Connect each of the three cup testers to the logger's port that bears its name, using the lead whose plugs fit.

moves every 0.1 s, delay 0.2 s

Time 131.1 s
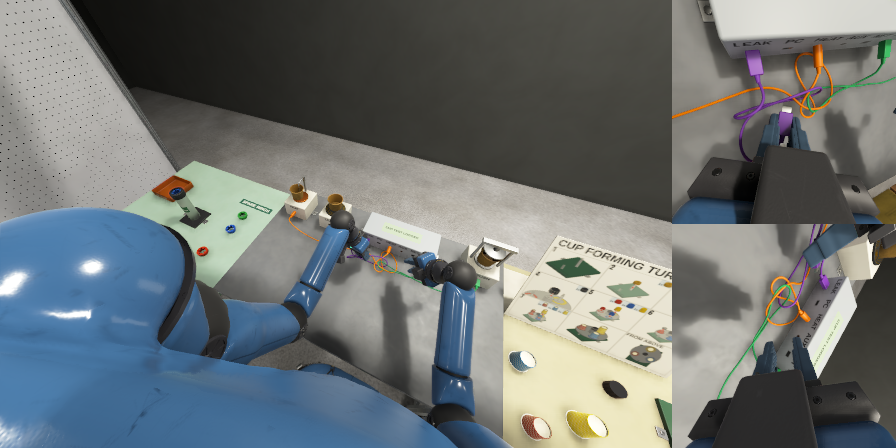C551 R563678346478580556464440571026e558654239 L521691365534594509573480435017e466652288

L457506534513487505500
L459506535511490502500
L462507535508493500500
L466508535506495498500
L474507529504497497500
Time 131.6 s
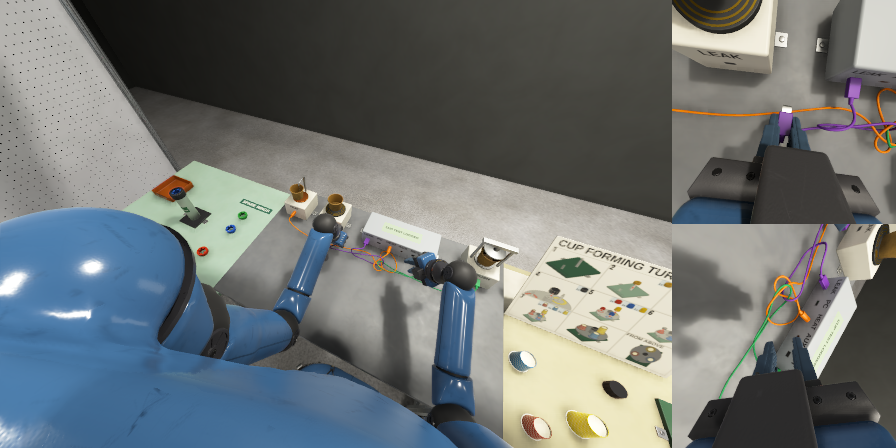C551 R563678346477580556464440571026e558654239 L497694383519591537588501453017e462653287

L483504519502498498500
L491502510501499499500
L497500503
R500499499
hold
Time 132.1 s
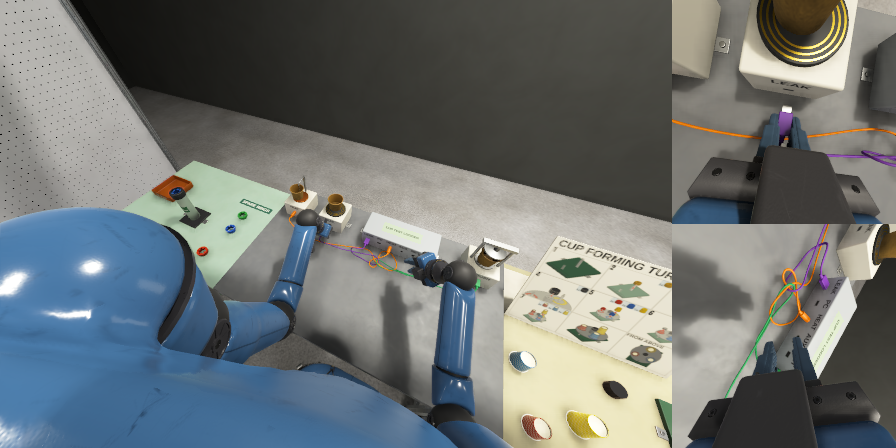C551 R564678346478580556464440571026e558654238 L487697394520588542590500457017e460652291

hold
L501501505
L503502509
L504501509
L505500508
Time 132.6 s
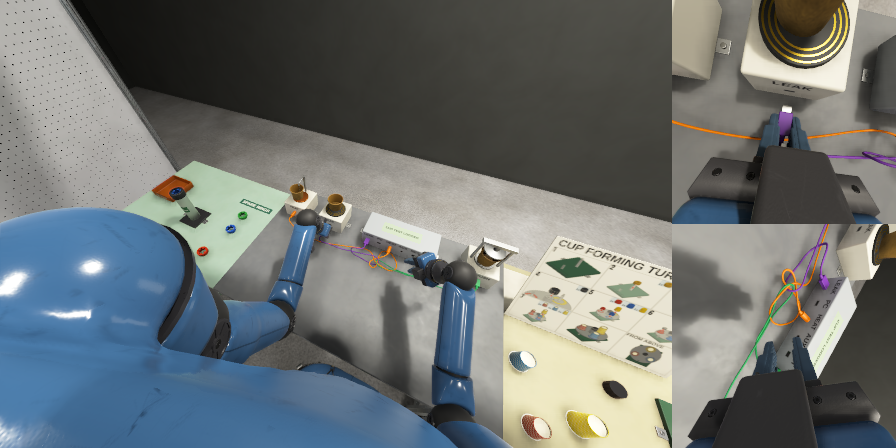C551 R563678346478580556464440571026e558654238 L487697396521588542590500457017e461651293

L505499509
L504500508501500500500
L504498510
L505498511
L505498512502500499500
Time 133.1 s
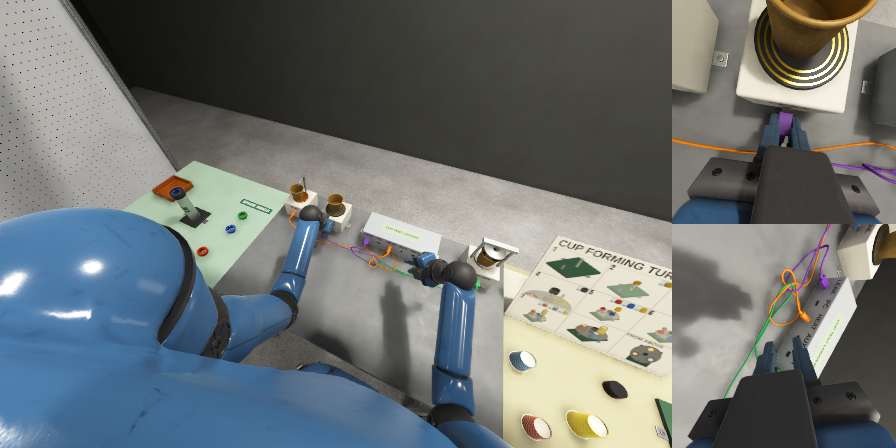C551 R563678346478580556464440571026e558654238 L490698400520588542590500457017e462650298

L506498513
hold
L505498513
hold
L505498512
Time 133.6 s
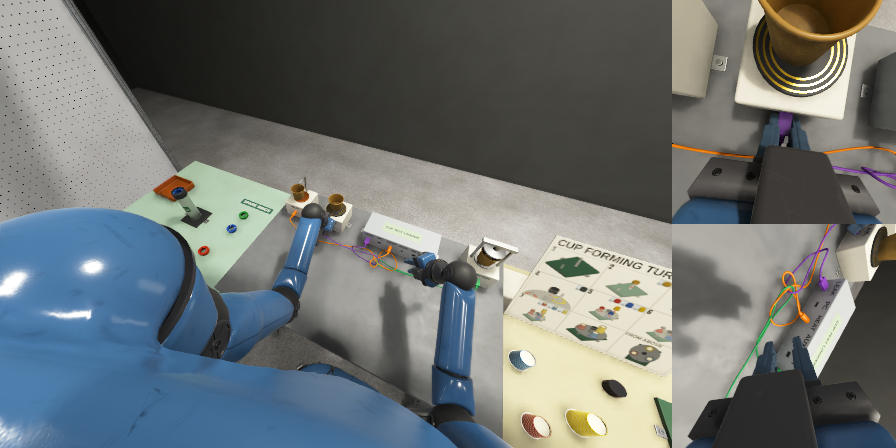C551 R564678347478579557464439571026e559655240 L491698403521588542590499457017e463649302

L502498506502500500500
L500498501501500500500
L500498500
hold
hold
